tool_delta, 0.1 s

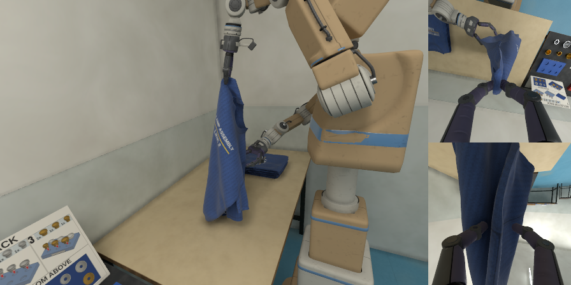R 93 399 889, -70 26 -66, 69 0 -73, 43, tips 0 -30 146, 0 30 147. L 43 40 844, -19 98 10, -25 5 -97, 1, tips 0 7 146, 0 -11 147. Base. Camera 692, -3 31 95, 100 9 0

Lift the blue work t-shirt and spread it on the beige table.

R500500500500500500490t500506500i500496500 L500500500500500500499t500475486i500536477
